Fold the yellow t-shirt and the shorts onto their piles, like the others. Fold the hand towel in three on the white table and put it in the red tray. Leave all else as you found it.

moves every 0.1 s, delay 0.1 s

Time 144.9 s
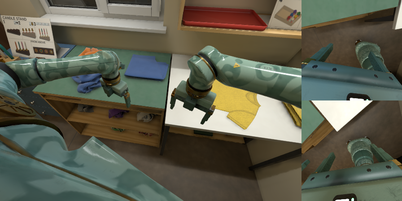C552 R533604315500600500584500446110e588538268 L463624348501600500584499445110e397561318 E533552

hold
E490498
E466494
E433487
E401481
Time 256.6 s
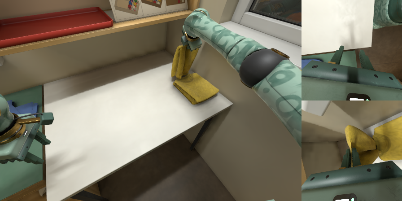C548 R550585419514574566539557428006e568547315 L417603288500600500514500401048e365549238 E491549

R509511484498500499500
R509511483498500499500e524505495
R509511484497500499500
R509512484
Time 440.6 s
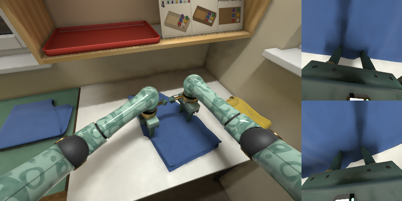C545 R544639356500600501460500592048e575585290 L499638336500600500540500408049e444590288 E500546

R500503499500500500494 L499503500499500501493
hold
R500504499500500500494 L500503499500500500494
hold
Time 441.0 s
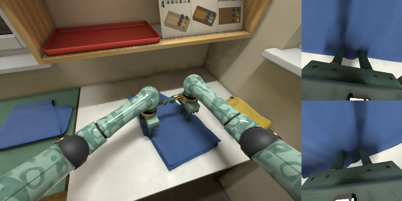C545 R544639356500600501460499592037e575585290 L499638336500600500540500408037e445590288 E500546

R500503499499500500493 L499503499499500500494
hold
R501503499500500500494 L500504500500500500493
R501503499 L500503500500500500500
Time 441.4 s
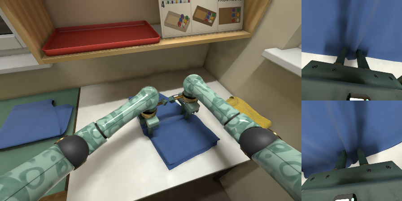C545 R544639356500600500460500592025e575585290 L499638336500600501540500408025e445590288 E500546

R501504500500500500493 L499503499499500500494
hold
R500503500499500500493 L500503500500500500493
L500504500
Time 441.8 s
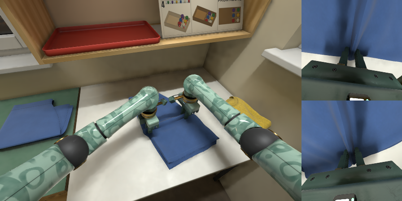C545 R544639356500600501460499592015e575585290 L499638337500600500540500408015e444590288 E500546

R500503500500500500492 L500504499499500500492
R501503499500500500492 L500503499499500500492
R501505499499500500495 L499503500500500500494
R501504499499500500495 L499504499500500500494
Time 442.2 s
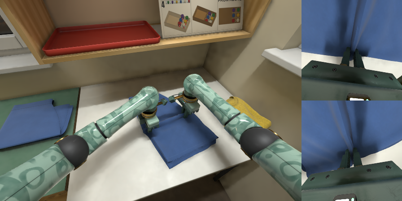C545 R544639356500600501460499592011e575584290 L499638336500600500540500408012e445590288 E500546

R501504499500500499495 L499504500499500501494
L499503500
hold
R501504499
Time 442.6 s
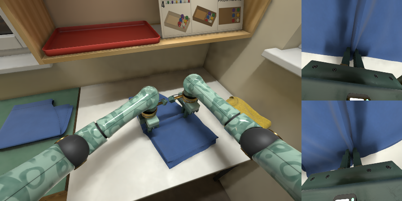C545 R544638356500600501460499592010e575584290 L499638336500600500539500408012e445590289 E500546

R502504499499501500500
R502504499 L499504500500500500500
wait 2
R501500499 L499500500
R502496499 L499496500
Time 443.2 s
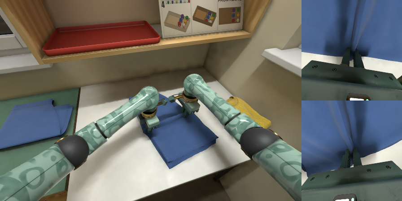C545 R544638356500600501461499592010e575584290 L499638336500600500539500408012e445590288 E500546

R502491499 L499490500
R502485499499500499500 L499483500
R501479500500500500500 L499479500501499501500
R501475501501500501500 L499476501502499501500
